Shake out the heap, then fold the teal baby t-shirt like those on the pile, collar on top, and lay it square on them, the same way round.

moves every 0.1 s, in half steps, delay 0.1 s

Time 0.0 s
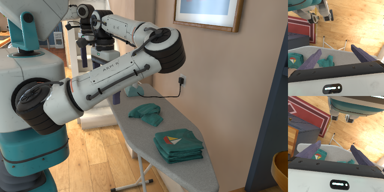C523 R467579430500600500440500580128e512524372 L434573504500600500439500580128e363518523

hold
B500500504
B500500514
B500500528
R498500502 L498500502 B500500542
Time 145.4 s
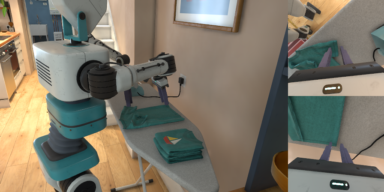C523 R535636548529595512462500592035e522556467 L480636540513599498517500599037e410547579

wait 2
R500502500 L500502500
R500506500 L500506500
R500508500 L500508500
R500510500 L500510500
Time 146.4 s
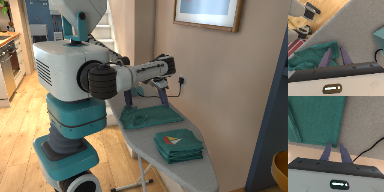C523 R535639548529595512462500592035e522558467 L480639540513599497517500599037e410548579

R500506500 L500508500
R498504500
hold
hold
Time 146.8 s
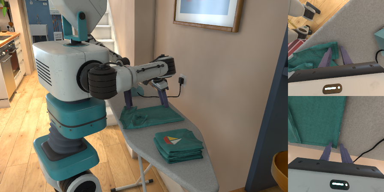C523 R535639548529595512462500592035e522558467 L480640540514599497517500599037e411549579

hold
R500504500 L500504502
hold
R500506502
L500504500
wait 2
L500506500
R502506500500500500497 L500506500500500500495
R502506498 L500504498
R502506496500500502492 L498504496500500500490
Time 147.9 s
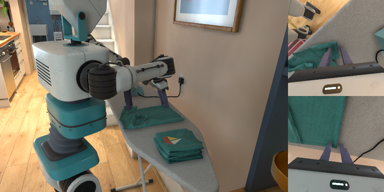C523 R535640548529595511462501592035e522558467 L480640540514599497517500599037e411549579

R504506496
R502506498502500500495 L500504494500500500486
R502506496 L500504498
R502506496500500500496 L500506498502500500495
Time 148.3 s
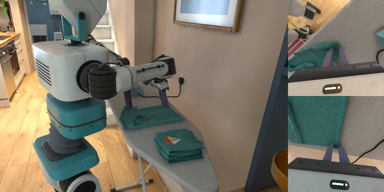C523 R535640547529595512462500592022e523558466 L480640539514599497517500599023e411549579

R504506494 L500506496
R502508496500500502495 L500506496500500500495
R502506494 L498506494
R502506496500500502496 L498506496500500500497
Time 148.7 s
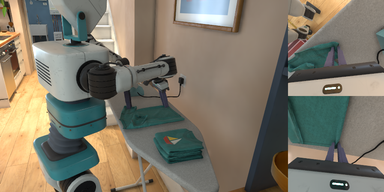C523 R536640546529595512462500592013e524558465 L480640538514599498517500599012e411549579

R504508494 L498506494
R504506494500502500497 L500506496500500500497
R504506494 L500506494
R502506496
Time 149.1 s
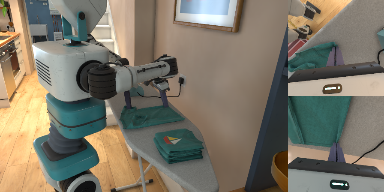C523 R536640545529595512462499593003e524557465 L480640538514599498517499599004e411549579

R504508494 L498506494
R504506494
R504506494498500500500
hold
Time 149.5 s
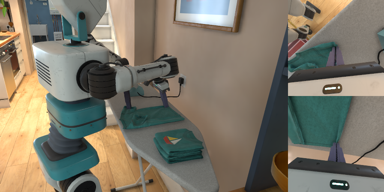C523 R536639545529595512462499593003e525557464 L480640537514599498517499599004e412549579

hold
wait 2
L500502494498498502500
R504504494 L500498492500496502500
R504498494500500502500 L504490492502494500500
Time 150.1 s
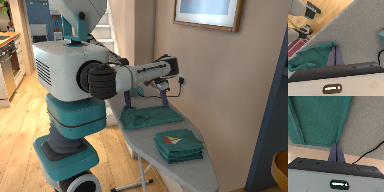C523 R536639545529595512462500593003e525557464 L479640536514599498515499599004e412549579

R504494494502498502500 L506480490502492500500
R504490494 L506474490502490500500
R502486494502500502500 L506470488502488500500
R502486494504500502500 L506470486502486500500
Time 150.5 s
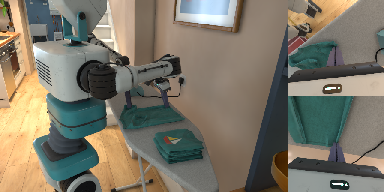C523 R537637543527595514461498592003e527556461 L481635534514599501508498600004e415546578

R504488492504498502500 L507472484502486502500
R504488492504498502500 L509474482502486502500
R504488494504498502500 L507478482504486500500
R504490494504498502500 L507480482504486500500
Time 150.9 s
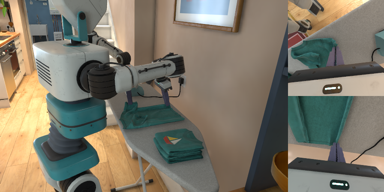C523 R538635542526595517460494592003e530554457 L482629530513599505497496600004e419542575

R502492492504498502500 L509482480504486500500
R504494490504500502500 L511484476504484500500
R506494488504500502500 L511486474504484502500e537482477
R506492486504498502500 L513486472502484502500e537480475
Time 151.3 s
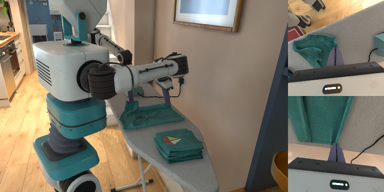C523 R538633539525595521460491591003e533553453 L484625525512599509485492599004e426539571

R506492486504498502500 L515486469504482500500
R506494486506498502500 L513488468504482500500
R506496486506498502500 L513490468504482500500
R508496488504498504500 L515492467504484502500
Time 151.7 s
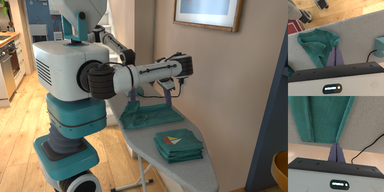C523 R540631536523594525458486590003e537552447 L488622517509599514470489595004e435536565

R506498488504498504500 L513496468504484502500
R506500486504498502500 L513498470504482502500
R506502486504498502500 L513500470504482502500
R506502486506498502500 L513502468504484502500
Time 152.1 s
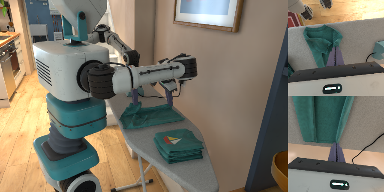C523 R541631533520594529457482588003e539552442 L491622510505598519458485590004e444535557

R506502486506498502500 L513504468504484502500
R506502486504498502500 L515506467502482500500
R506502486504498502500 L513506470502482502500
R506502488504498502500 L513506472504484502500
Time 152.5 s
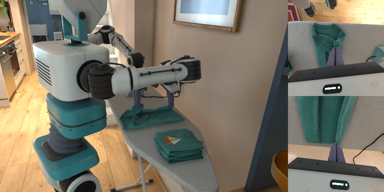C523 R542632530519593533456478587003e541553436 L494623503501598522447482583004e451536549

R506504488506500504500 L513506472504484502500
R504504490 L509508474504484502500e523500463
R504504490504498502500 L509510478502486502500
R504504492504498502500 L509512482502486500500
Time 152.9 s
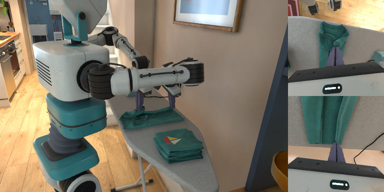C523 R543632528517592536456474586003e543554431 L496624498498597524439479577004e456537541

R504506492504498502500 L507514482502486502500
R504508494504498502500 L507518482502486502500
R504510494504498502500 L507524484502486502500
R502512494504498502500 L506526486502486502500
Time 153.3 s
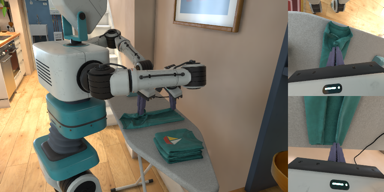C523 R544634526515591539455471585003e544556427 L497628494493597525431477569004e460540535

R502512494504500502500 L506526486502488502500
R502512494 L506524488502490502500
R502510494502500500500 L504522490502490502500
R502508498502498500500 L502516494502492500500
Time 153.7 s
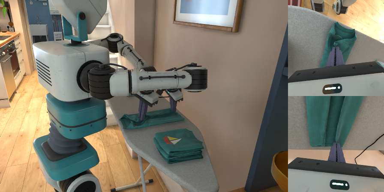C523 R544637525514590541455469584003e544557425 L498634492489596526426475562004e463544531

R500506498 L502510496
L502506498500498500500
hold
hold
